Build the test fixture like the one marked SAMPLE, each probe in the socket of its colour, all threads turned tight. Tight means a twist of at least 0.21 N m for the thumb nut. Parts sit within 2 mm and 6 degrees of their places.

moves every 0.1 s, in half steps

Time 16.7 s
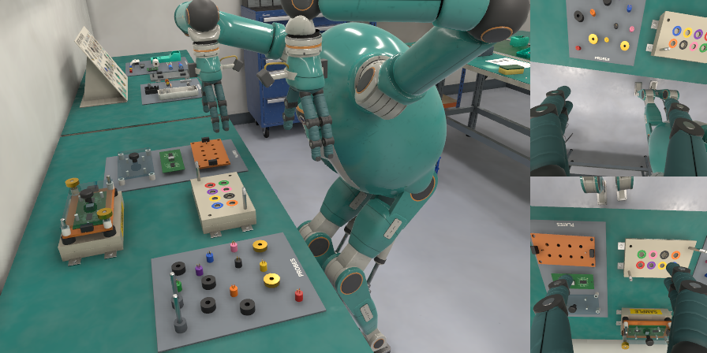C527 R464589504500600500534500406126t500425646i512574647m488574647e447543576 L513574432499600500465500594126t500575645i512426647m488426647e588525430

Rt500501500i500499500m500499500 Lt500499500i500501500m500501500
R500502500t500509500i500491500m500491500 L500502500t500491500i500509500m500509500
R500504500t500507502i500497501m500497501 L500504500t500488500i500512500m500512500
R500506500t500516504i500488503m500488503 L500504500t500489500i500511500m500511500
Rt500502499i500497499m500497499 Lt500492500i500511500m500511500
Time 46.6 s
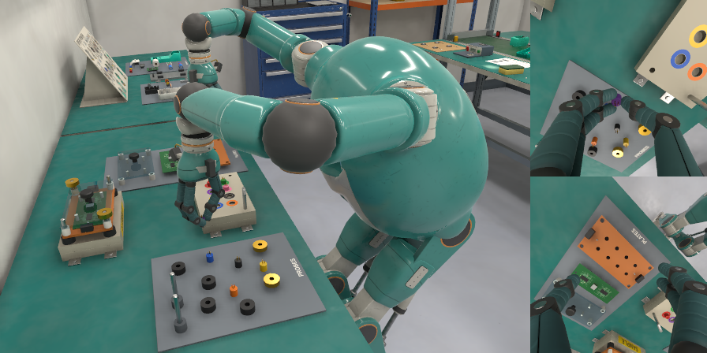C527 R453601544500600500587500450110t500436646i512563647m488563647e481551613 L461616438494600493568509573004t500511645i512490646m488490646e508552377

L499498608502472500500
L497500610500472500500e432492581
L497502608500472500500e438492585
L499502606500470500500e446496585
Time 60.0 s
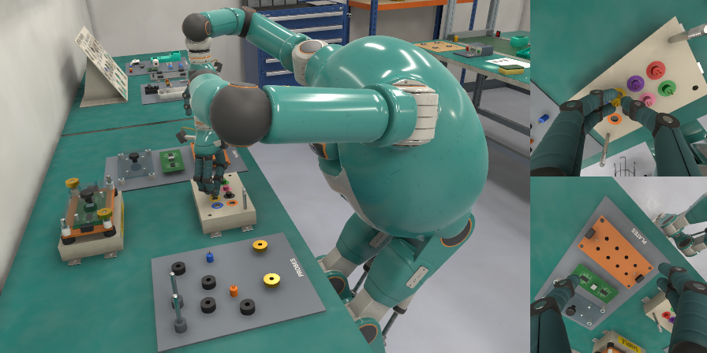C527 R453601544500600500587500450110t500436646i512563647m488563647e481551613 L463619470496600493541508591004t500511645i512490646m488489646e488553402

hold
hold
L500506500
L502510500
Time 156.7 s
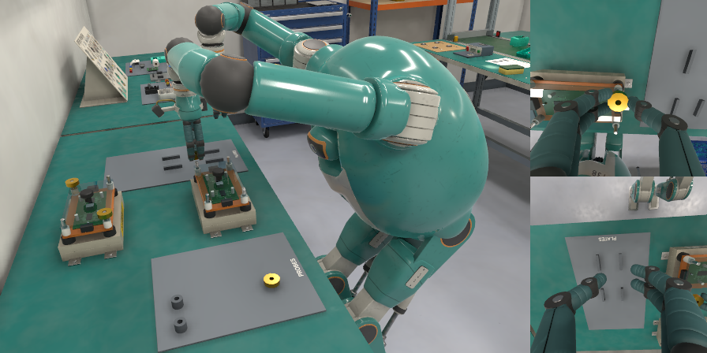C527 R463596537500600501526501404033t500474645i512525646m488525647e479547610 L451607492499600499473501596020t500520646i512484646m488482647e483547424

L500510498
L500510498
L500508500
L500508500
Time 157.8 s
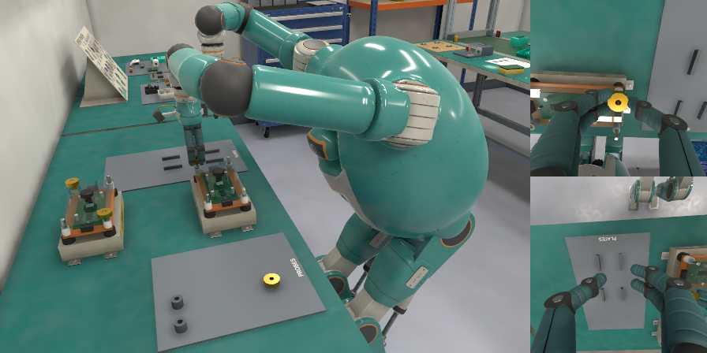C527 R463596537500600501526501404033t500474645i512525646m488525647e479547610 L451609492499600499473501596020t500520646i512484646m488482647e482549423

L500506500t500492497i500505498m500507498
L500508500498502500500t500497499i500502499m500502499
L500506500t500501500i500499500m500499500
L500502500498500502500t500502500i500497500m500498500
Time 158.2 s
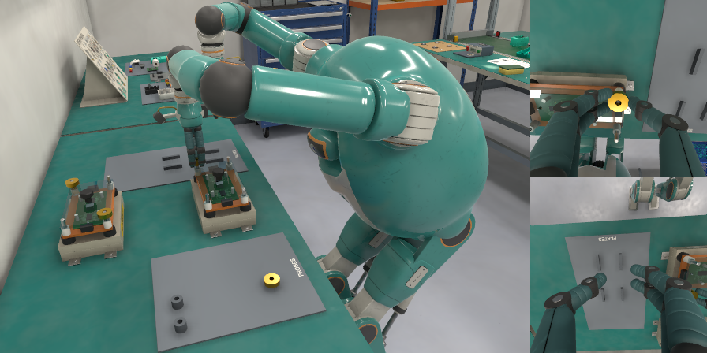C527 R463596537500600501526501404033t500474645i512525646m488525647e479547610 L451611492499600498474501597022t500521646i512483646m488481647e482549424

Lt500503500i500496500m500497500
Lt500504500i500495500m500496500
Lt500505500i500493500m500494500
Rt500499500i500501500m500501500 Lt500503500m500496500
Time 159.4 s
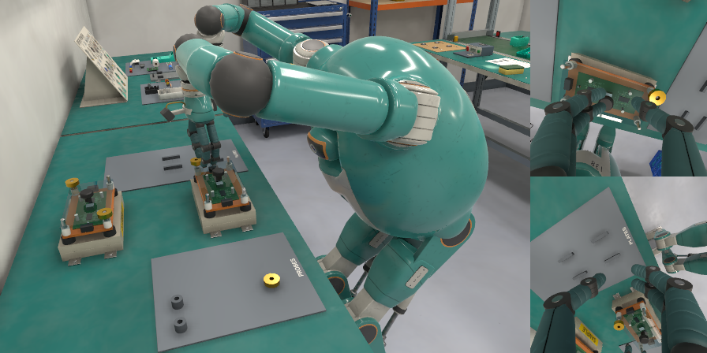C527 R463596537500600500600500492035t500473646i512526647m488526647e478549610 L460602474498600498445500584035t500527646i512474646m488475647e490543405

R500500500502396500500 L537500428500462498500
R500500500502396500500 L537500428500462498500e545488436
R502500498500394500500 L537502428500464498500
R502500498500396500500e500500502 L537500428500464500500
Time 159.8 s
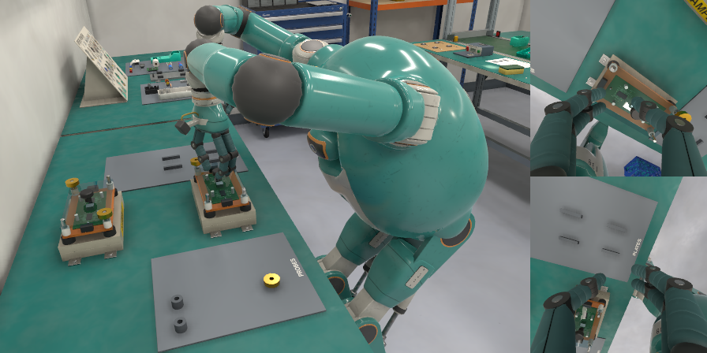C527 R463596537500600500576500565035t500473646i512526647m488526647e477550609 L467602458498600498424500565035t500527646i512474646m488475647e500541390

R497502480500424500500 L537500428500464500500
R490502450500464500500 L535500426500462498500
R483504425 L535502426500462498500
R478506407 L535500428498464498500
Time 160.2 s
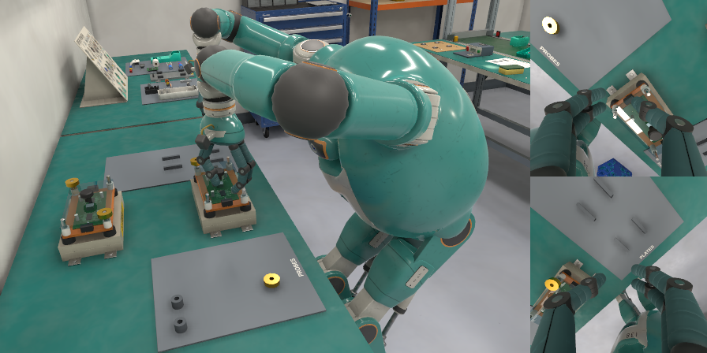C527 R461597527500600500549500587035t500473645i512526647m488526647e468552601 L475602442498600499409499541035t500527646i512474646m488475647e513541377

R477506401e431510401 L537500430498464500500
R477506397e441506399 L537500428500464500500
R477508399500500502500e451508396 L535500428500464500500
R477514399e459512398 L537500426500464498500
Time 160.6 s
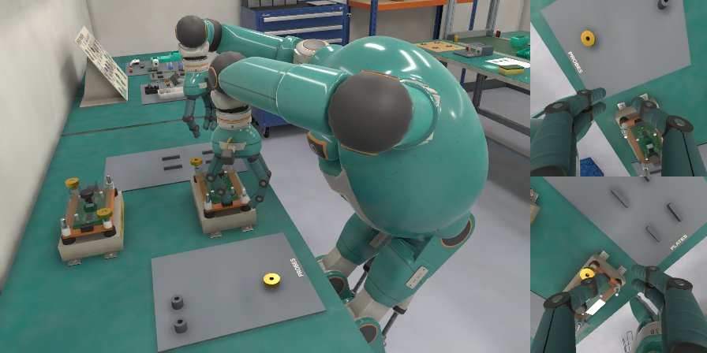C527 R456598505500600501549499587035t500473645i512526647m488526647e454555578 L483602426498600498401499515035t500527646i512474646m488475647e530542367

R480522417500500500500e472510419 L535500428500464498500
R487532441e483516443 L537500428500462500500e585506476
R493524468 L535502430500464500500
R497510488 L533510432500464500500
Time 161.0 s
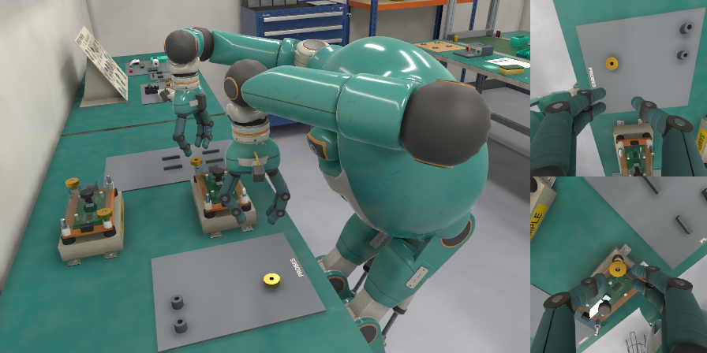C527 R452603491500600501549499587035t500473646i512526647m488526647e450557565 L491602410499600499401499487035t500527646i512474646m488475647e548544361

L526540449500472500500
L515576469500484500500
L507590488
L502578498
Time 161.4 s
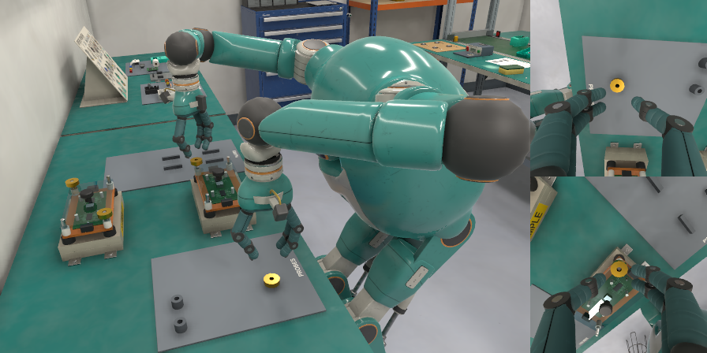C527 R452604491500600501549499587035t500473646i512526647m488526647e450558565 L495616402499600499404499473035t500527646i512474646m488475647e556548359

L500550500
R500500500
hold
L500498500
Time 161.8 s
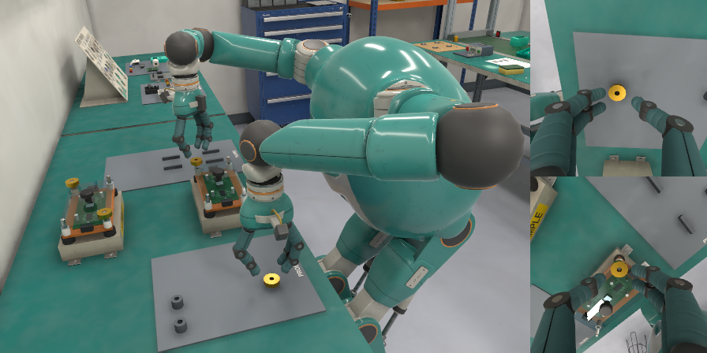C527 R452604491500600501549499587035t500473646i512526647m488526647e450558565 L494623402499600499404499473035t500527646i512474646m488475647e555549359

L500500500
R500510500 L500510498
R498524502 L502526498498500500500
R498532502 L502532498
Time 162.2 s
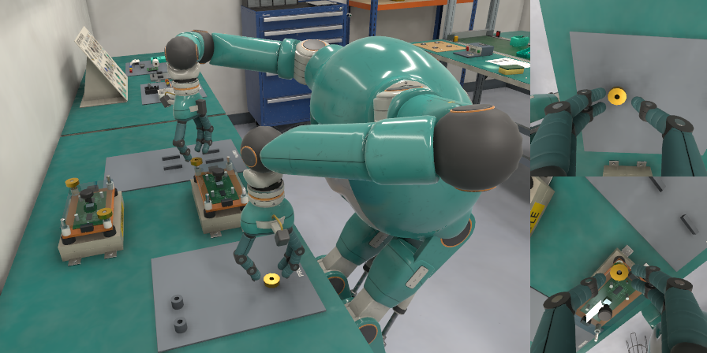C527 R452607491500600501549499587035t500473645i512526647m488526647e450559565 L495626402499600498404499473035t500527646i512474646m488475647e554550359

R498532502498500500500t500501500i500499500m500499500 L500528500t500499500m500502500
R500522500t500505500i500495500m500495500 L500520500t500494500i500505500m500506500
R500510500
Rt500505500i500495500m500495500 Lt500494500m500506500
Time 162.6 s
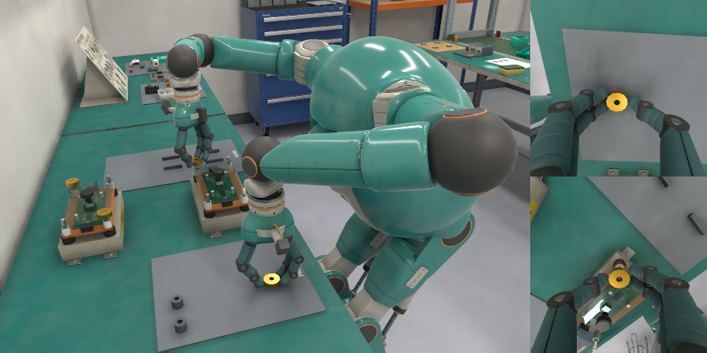C527 R452611491500600500549500587027t500478645i512522647m488522647e450562566 L495630402499600498404499473026t500522646i512478646m488479647e553551359

Rt500505500i500495500m500495500 L500500500t500494500i500505500m500506499
Rt500505500i500495500m500495500 Lt500499499i500505500m500502499
R500500500t500500499i500495500m500498500 Lt500500499
Rt500503499i500499499m500498499 Lt500496499i500501500m500504499
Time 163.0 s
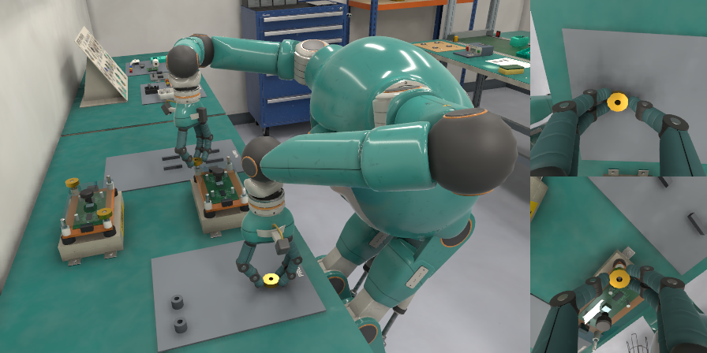C527 R452611491500600500549500587023t500479646i512518647m488519647e450562566 L495630402499600498404499473024t500522646i512482647m488480647e553551359

R500500500500530500500t500507497i500497498m500495498 L500482500t500491498i500502499m500506499
R500500500500574500500t500510497i500495498m500493498 L500452502t500490497i500503498m500507498
R498500502500602500500t500508498i500496499m500494499e502488502 L495426514i500504498
R498500502500610500500t500507498m500494498 L491410530
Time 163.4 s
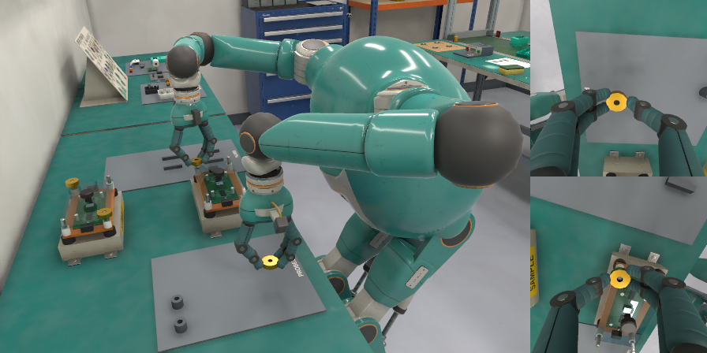C527 R452611492500600500588500547021t500481645i512518646m488519647e450561566 L494618404499600498404498473021t500519645i512481646m488480647e554549359

R500500502500610500500i500495499 L488420543500492500500t500492497i500505498m500509497
R500500502500612498500e502488502 L486440549500480500500t500491497i500506498m500510497e461476512
R500500502500612498500 L484460555500470500500t500490497i500507498
R500500502500612500500 L485470561500466500500
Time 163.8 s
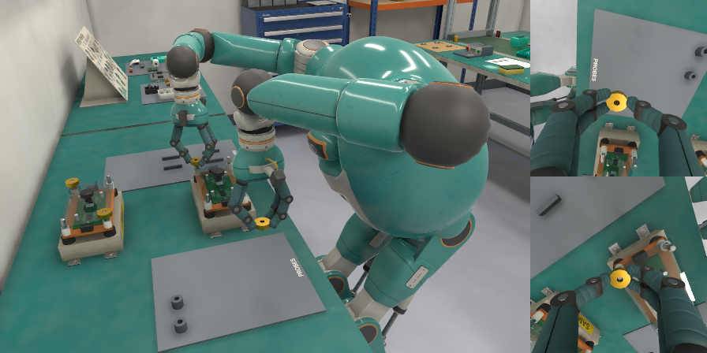C527 R452611492500600500594500467021t500481645i512518647m488519647e450558567 L491605415498600498409497458021t500519645i512482646m488480647e546544362

R500500502500612500500 L483480567502464498500
R500500502500610500500e502488502 L479488573502464500500m500510497
R500500500500610500500 L480494579500464500500
R500500500500610500500t500507498i500494498m500493498 L480498579500464500500e422478542
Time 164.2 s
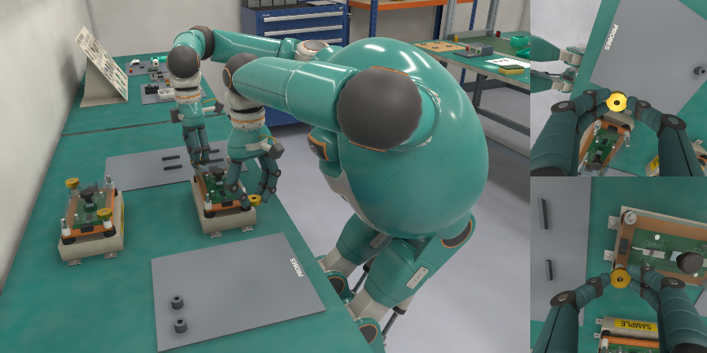C527 R452611492500600500539500408021t500481645i512518647m488519647e451557567 L487603432499600498424498435021t500519646i512482646m488480647e530541368

R500500500500610500500t500508497i500493497m500492497 L479500575502462500500
R500500500500612500500t500509497i500492497 L481502569502462500500
R500500500500612500500e504486502 L483504563502464500500
R500500500500612500500 L483504559502468500500
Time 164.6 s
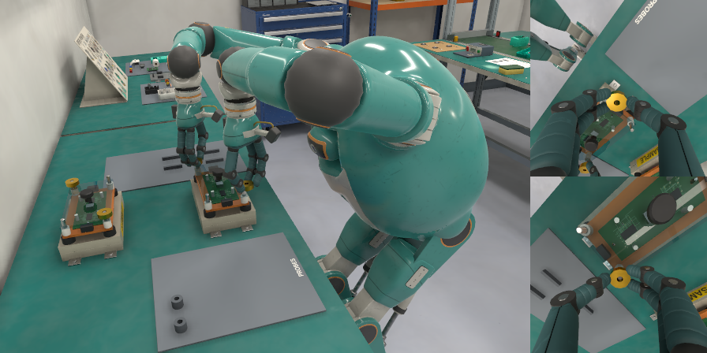C527 R453611492500600500458500409020t500481645i512518646m488519646e451554567 L483604447499600499444498417021t500519646i512482646m488480647e515537378

R498500500500610500500 L484508555500476500500
R498500500498612500500e504486502 L488514551
R498500500498612500500 L492514534e473496527
R500498502500610500500 L497506514e490496510
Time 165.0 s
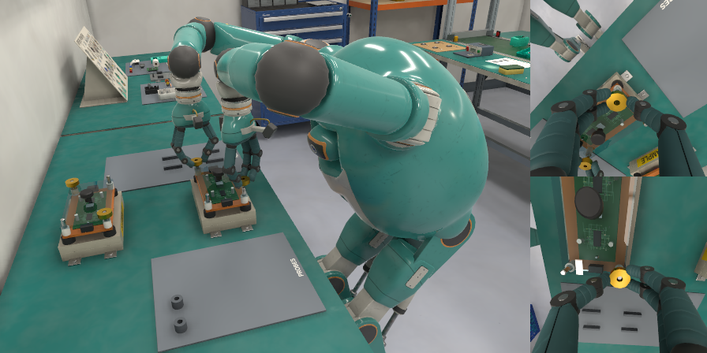C527 R453611492500600500405500469020t500481645i512518646m488518646e452551567 L481606456499600498451498413021t500519646i512482646m488480647e506536386

R498500500500614500500 L498500502
R498500500500612500500
R498500500500610500500
R498500500500610498500i500494498m500494498
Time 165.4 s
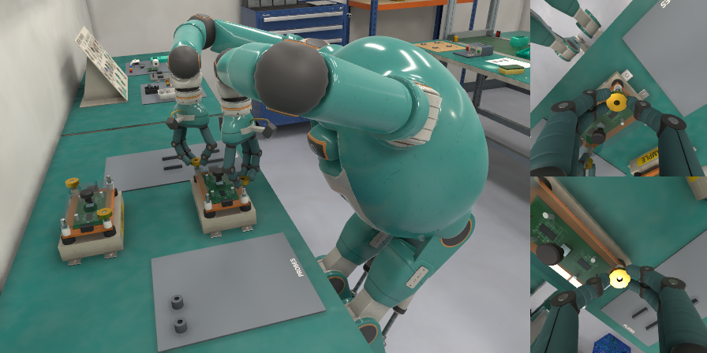C527 R453611491500600500414500550020t500481645i512518646m488518646e452549567 L481606456498600499451498413021t500519646i512482646m488480647e506536386

R498500500500612498500t500504498i500497499m500497499e504484500
R498500502500612500500t500499500i500501500m500501500
R500500502500584500500t500499500i500502500m500502500
R500500500500538500500t500498500i500503500m500503500
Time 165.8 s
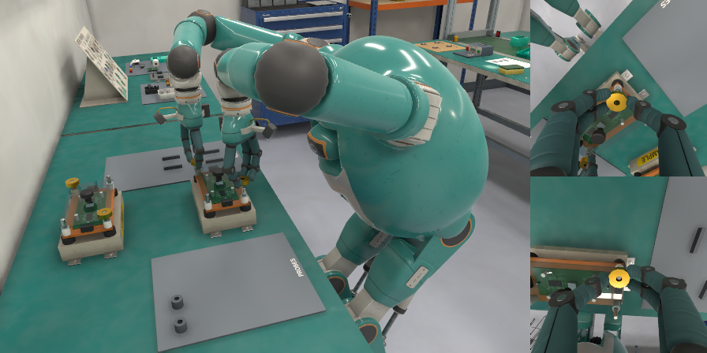C527 R452611491500600500464500593024t500478646i512520646m488519646e453546566 L481606456498600499451498413021t500519646i512482646m488480647e506536386

Rt500497500i500503500m500504500
Rm500502500
hold
Ri500501500m500501500 L500502500
Ri500501500 L500506498
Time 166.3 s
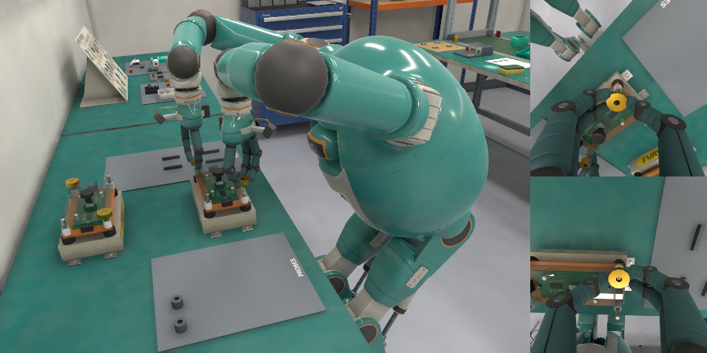C527 R452611491500600500465500594029t500476646i512522646m488522646e453546566 L481606456498600499451498413021t500519646i512482646m488480647e506536386

Ri500501500 L502510498
Ri500501500 L502510500
L500508500
Rm500501500 L500508500
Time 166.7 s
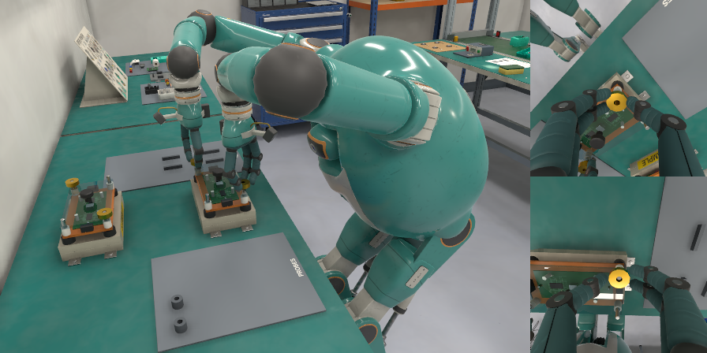C527 R452612491500600500465500594030t500476646i512523646m488523646e453546566 L481608456499600499451498413021t500519646i512482646m488480647e506537386

L500506500
hold
hold
R500500500500492500500
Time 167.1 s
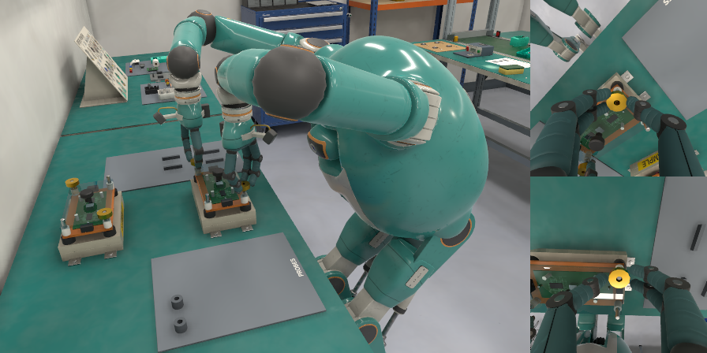C527 R452612491500600500465500594031t500476646i512523646m488524646e453546566 L481609456498600499451498413021t500519646i512482646m488480647e506538386

R502500500500454500500 L500502500t500489496m500511496
R502500502500414500500 L500506500m500512496
R500500502500394500500e498510502 L500506500
R500500502500392502500 L500504500500508500500
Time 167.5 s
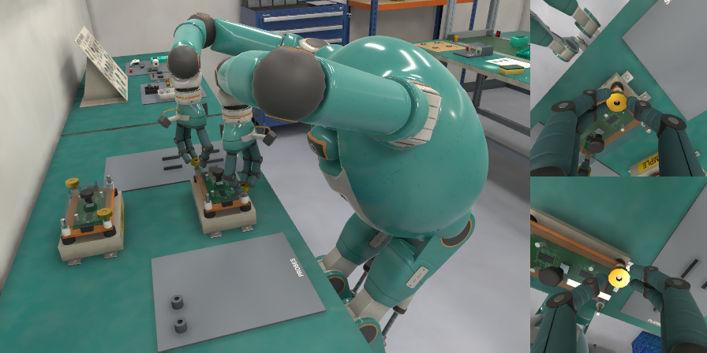C527 R453612492500600500422500563031t500476646i512523646m488524646e452548567 L481610456499600499451498413021t500519646i512482646m488481647e505538386

R500498500500390502500 L500502500502546502500
R500500502500390500500e498510502 L500500500502586502500e500510494
R500500502500390500500 L498500500502604500500
R500500502500390500500 L498500502502608500500
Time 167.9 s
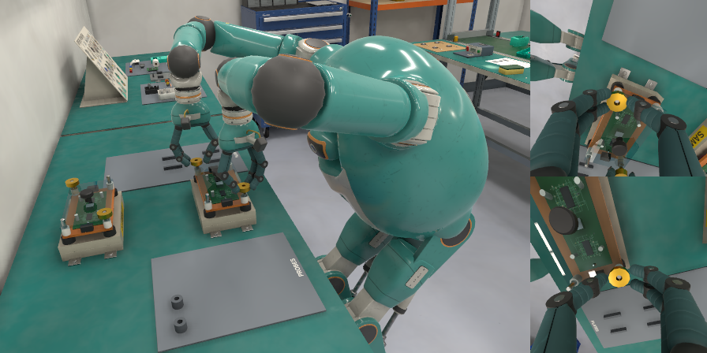C527 R453611492500600499401500485031t500476646i512523646m488524646e452551567 L481610456498600500413499451021t500519646i512482646m488481647e505541385

R500502502500390500500 L500500502502608502500e498516494
R498500500500390502500 L500500502502608502500
R498498502500390502500e498508500 L502500502502610502500
R500500502502390500500 L502500502502610502500
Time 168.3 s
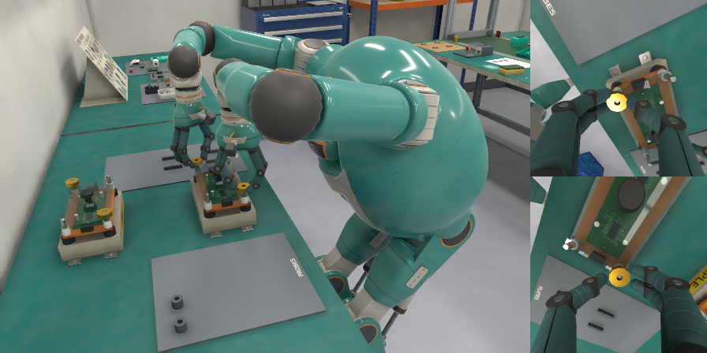C527 R452611492500600500444500417031t500476646i512523646m488524646e451554568 L481610456499600502404499529021t500519646i512482646m488481647e504545384

R500500500500390500500e498506498 L502500502502610502500e496512500
R498502500500390500500 L502500500502608502500
R498500500500388500500 L504500500502610502500
R500500498500390500500 L504500500500610502500e494512502
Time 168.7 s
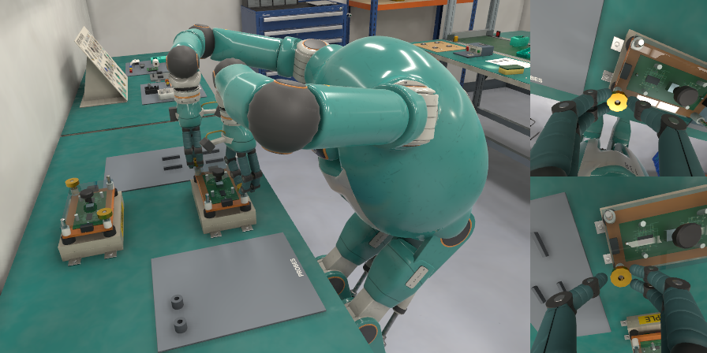C527 R452611492501600500523500403031t500476646i512523646m488524646e451556567 L481610457500600502456498590021t500520646i512483646m488482647e503548383

R500500498500390502500 L504500500500610502500
R500500500500390502500e500502498 L504500500502610500500
R500500498500390500500 L504500498502610500500
R500500498500390500500 L504502498502610502500
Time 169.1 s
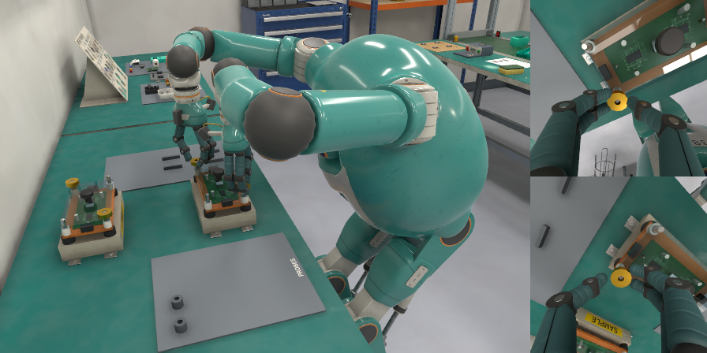C527 R452611492500600500587500451031t500476646i512523646m488524646e451557567 L481611457501600501536498593021t500520646i512483646m488482647e502551383

R500502498500390500500 L504500498502608502500
R500498498500390502500 L504500496500608500500
R500500498500390502500e498506496 L502502496500610500500e496512502
R502500498500390500500 L502500496500608500500
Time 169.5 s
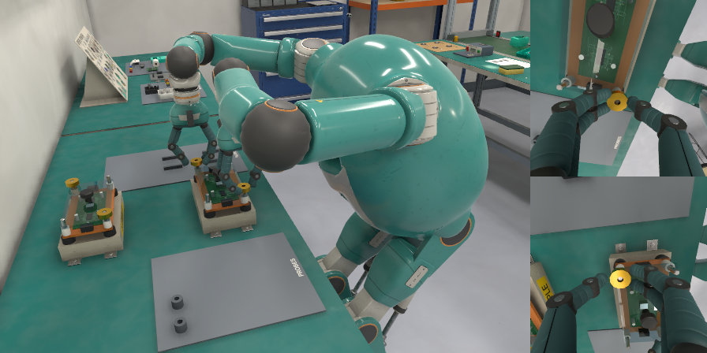C527 R452612492500600500595500531031t500476646i512523646m488524646e450560566 L482611457502600500593498538021t500520646i512482646m488482647e501555384

R502498498500390500500 L502500494502608502500
R500496498500390502500t500505500i500496500m500496500e500504498 L502500494502608500500e498512498
R502502498500390502500i500495500 L500500494500610500500
R502502500500398500500t500506500m500496500 L500502496500610502500t500491497i500505499m500507498e498508500
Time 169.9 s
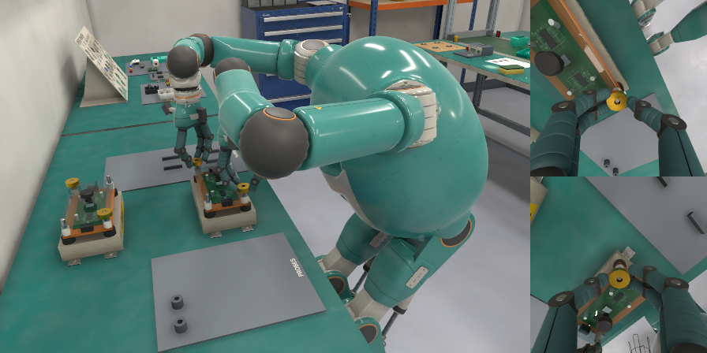C527 R452611491500600500541500591025t500478646i512521646m488521646e450562566 L482611456501600499591498459021t500519646i512482646m488481647e500558384

R502500500502434500500t500500499i500495500m500496500 L500502496502610502500t500497499i500502499m500503499
Ri500495500m500496500 L498500494500602500500t500501500i500499500m500499500
Rt500500499i500495500m500501500 L498500496500562500500t500503500i500498500m500499500
Rt500506499i500498499m500498499 L500502498500524500500t500504500i500498500m500497500
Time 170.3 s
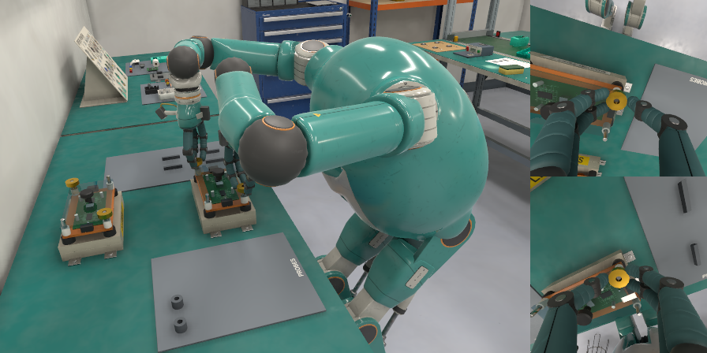C527 R452611491500600501513499599023t500478645i512517647m488519647e450563566 L482611456500600498545499411024t500521646i512479647m488480647e500560384

Rt500510497i500496498m500495498 Lt500504500i500498500
Lm500497500
R500500500t500508498i500495498 Li500499499
Rm500494498
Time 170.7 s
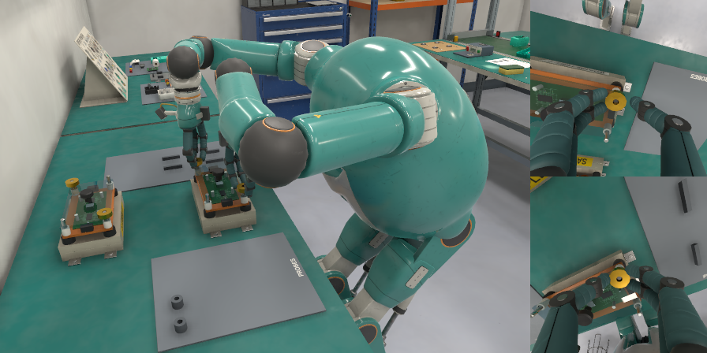C527 R452611491500600500514500599021t500480645i512517647m488519646e449563565 L482611456500600498543498410031t500525646i512477646m488477647e500560384

R500500500500524500500t500508498 L500500500500474500500
R498500500500568500500i500494498e502490504 L500500502498432500500e500486500
R498500502500600500500 L500500502498402500500i500501501
R498500502500610500500 L500498502500390498500i500500501
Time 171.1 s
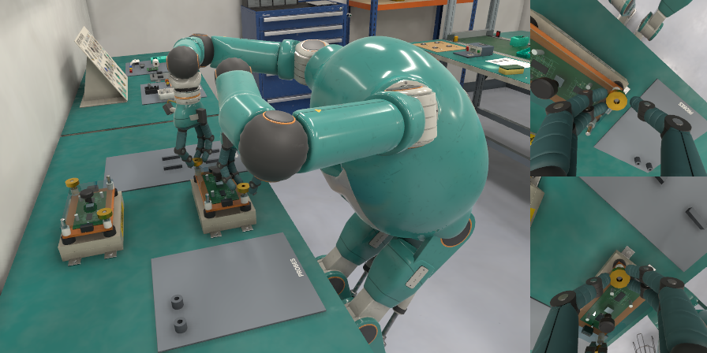C527 R452611491500600501563500578020t500481645i512517646m488519646e450561566 L482611456500600498583499445031t500525646i512477646m488476647e500558384

R498500502500610500500t500509497m500493498e502490504 L500500500500390498500e504486498
R498500502498608500500i500493498 L500500502498392498500
R498500502498610500500t500510496i500492497 L500500504498390500500
R498500502500610498500m500492498e502490502 L500500502498390500500e502486500
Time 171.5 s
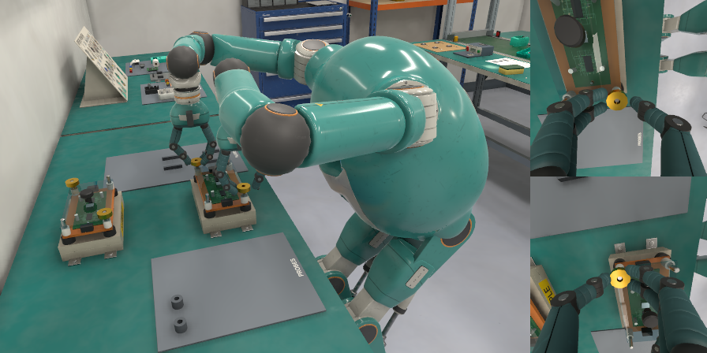C527 R452612492500600500600500507020t500481645i512517646m488519646e450560567 L482611456502600499597499523031t500525646i512476647m488476647e500556384

R500500502500610498500 L500500500498392498500
R500500502500612500500t500509497e500496504 L500500500498390498500e506482498
R500500502500610500500e502488502 L498500502498392500500
R500500502500608500500 L498498502498392500500
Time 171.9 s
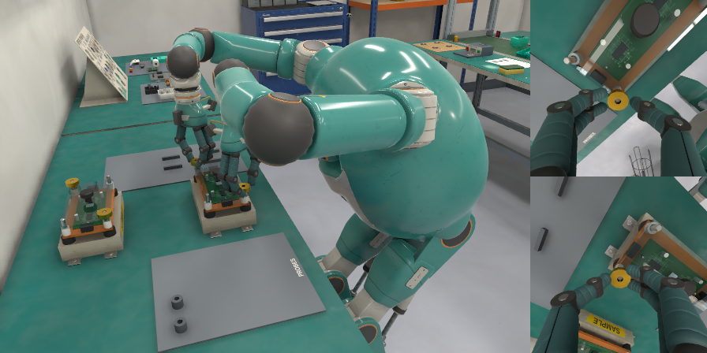C527 R452611492500600500573500431020t500482645i512518646m488519647e450558567 L482611457501600500550499587031t500525646i512476647m488476647e502552384

R500500502500610500500 L498498500500390500500
R500500500500610498500e502488500 L498502500500390498500
R500500500500610498500 L498500500498390498500
R500500500500610500500 L498500500498390498500
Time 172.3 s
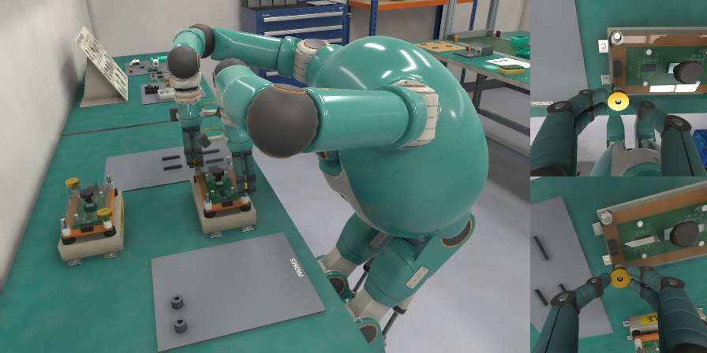C527 R452612492500600500499500400020t500482645i512518646m488519646e451555567 L481611457501600502469499595031t500525646i512476647m488476647e503549383

R500500500500610500500 L498500498498392498500e506484500
R500500500500610500500 L498500498498392498500
R500500500500610500500e504484500 L500500500498392500500
R500500500500610500500 L500502500498392498500
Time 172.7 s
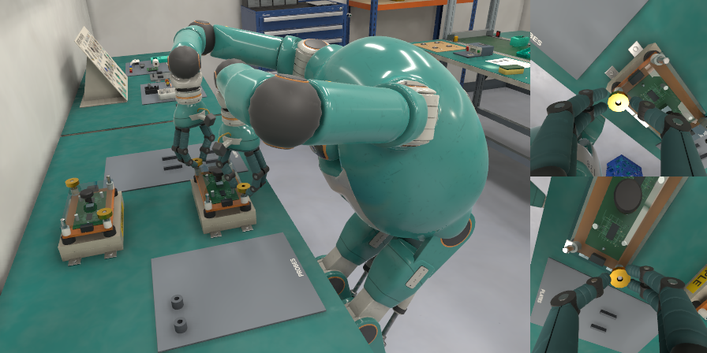C527 R453612492500600500426500433020t500481645i512518646m488519646e451553567 L481611456499600502410498543031t500525646i512476647m488476647e504546383

R500500500500610500500 L500500500498390498500e504480504
R498500500500610500500 L500500500498390498500
R498500500500612500500e504484498 L500498500498390498500
R498500500500610498500 L500500498498392498500e502484506
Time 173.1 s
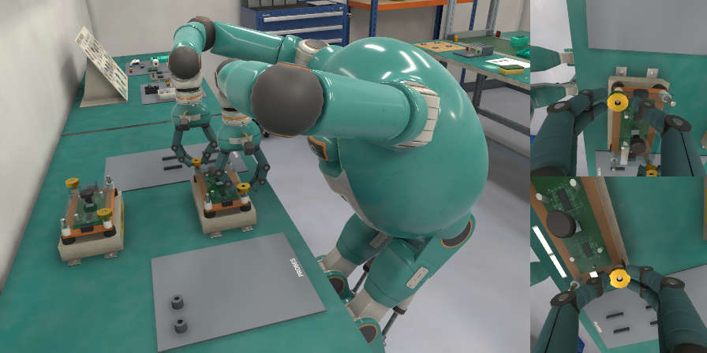C527 R453612491500600500400500509020t500481645i512517646m488518646e452550567 L481611456499600500407499463031t500525646i512476647m488476647e505543384

R498500500500610498500 L500500498498390500500
R498500500500610500500 L500500500498390500500
R500500500500610500500t500505499i500496499m500496499 L502502500498390498500t500494500i500505500m500506500e502482508
R500500500500610500500t500501500i500501500m500501500 L502500500498390498500
